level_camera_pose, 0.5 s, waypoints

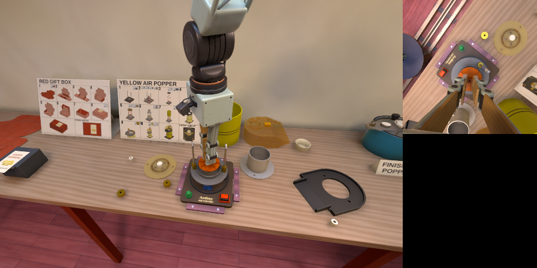R 11 424 419, 0 100 0, -37 0 93, 14. Base. Camera 545, -2 62 78, 100 3 0
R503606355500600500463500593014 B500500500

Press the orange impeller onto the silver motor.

R503610355500600501462500593000 B500501500
